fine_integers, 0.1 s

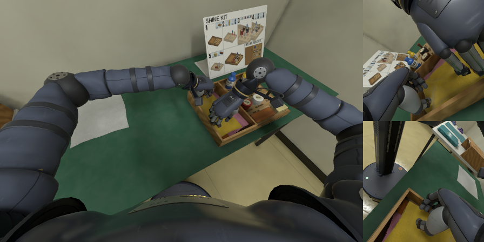R 394 -189 74, 6 -14 -99, -39 91 -15, 24, tips 15 28 124, 21 65 125, 4 70 126, -13 66 122, -28 68 109. L 537 -130 73, 21 -9 -97, -39 91 -16, 22, tips 15 -28 124, 21 -65 125, 4 -66 125, -12 -66 122, -27 -68 110. Base. Head -3 57. Camera 120 -4 524, 54 -3 -84, -5 -100 0
39435,-18939,7445,-6258,30415,-2370,2430,1497,2820,12400,2122,6542,12524,410,6957,12635,-1260,6586,12163,-2753,6762,10929,53704,-13017,7339,-6076,28806,-1895,2246,1517,-2810,12419,2117,-6546,12493,394,-6565,12501,-1217,-6608,12158,-2725,-6759,10957,0,0,0,-512,10017

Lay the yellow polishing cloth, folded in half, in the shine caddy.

39253,-18611,8924,-6272,30477,-2074,2258,1493,2832,12400,2111,6504,12514,410,6558,12535,-1265,6605,12169,-2753,6777,10930,53585,-12606,8909,-6149,29129,-1652,2242,1512,-2823,12403,2120,-6539,12495,398,-6547,12493,-1215,-6615,12155,-2720,-6778,10959,2,-1,-3,-534,9993
